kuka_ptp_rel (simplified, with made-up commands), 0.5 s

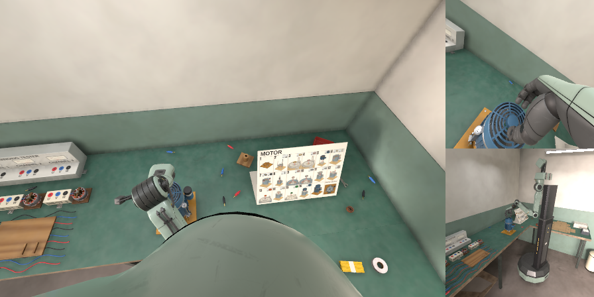R joints -52 -4 133 -18 -95 29, 372 304 280, -1 5 -100, 95 30 0, 53, tips 20 19 149, 31 91 150, 8 90 149, -13 48 80. Torso joints 818. Base. Head 12 54. Camera 101 15 988, 57 12 -81, 20 -98 0

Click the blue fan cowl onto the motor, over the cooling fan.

PTP_REL {A1 -0.03, A2 4.87, A3 4.77, A4 -0.60, A5 -9.14, A6 -3.08}
GRIP(50.8)
SET_thumb({thumb_x 0.0, thumb_y 1.5, thumb_z 0.0})
